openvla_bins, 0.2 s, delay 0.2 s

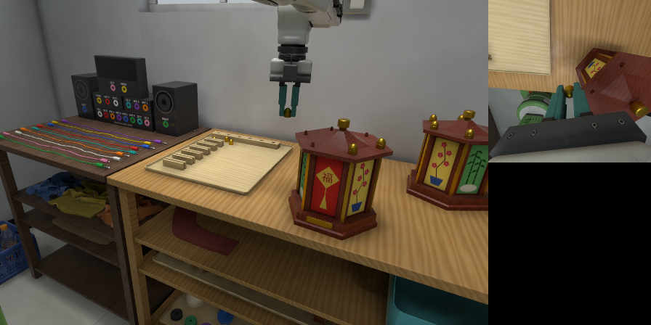R 110 -130 762, -2 92 39, 98 9 -16, 18. Base. Camera 415, 3 -92 -39

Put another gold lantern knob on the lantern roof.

139 136 95 128 139 132 27 128 128 128
